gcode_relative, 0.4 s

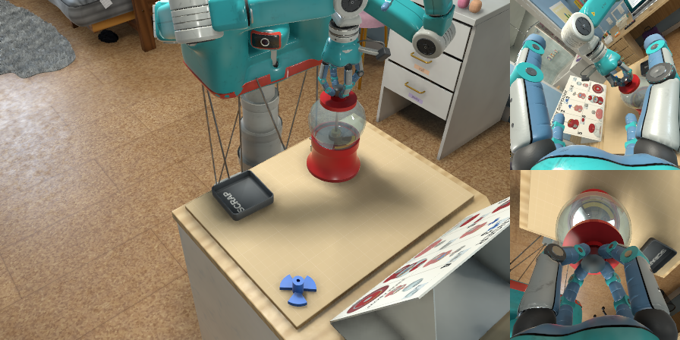R 464 -75 236, 2 0 -100, -29 -96 -1, 20, tips 0 -17 123, 14 0 123, 0 16 123, -19 0 123. L 376 118 409, 35 -93 -7, -94 -35 0, 126, tips 0 73 123, 73 0 123, 0 -73 123, -73 0 123. Camera 1170 -707 863, -64 37 -68, 53 85 -4

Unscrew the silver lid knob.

T1 G91 G1 X-0.4 Y0.3 Z-0.6 A-0.6 B0.2 C44.8 S4.8
T1 M100 (index) -0.9 -1.0 -1.0
T1 M100 (ring) 0.3 -1.0 -0.2
